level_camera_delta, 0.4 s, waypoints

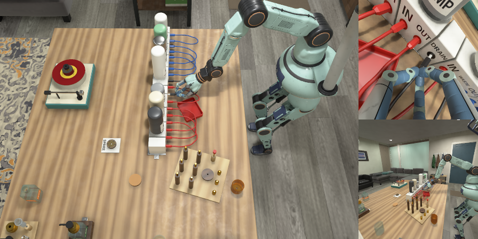R -11 1422 980, -71 69 -13, -29 -11 95, 0, tips 0 -5 145, 4 5 143, -7 8 146. Base. Camera 1469, 0 87 50, 100 0 0

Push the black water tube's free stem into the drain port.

R490497500500500500500t500511493i494495496m515488488 B500500500
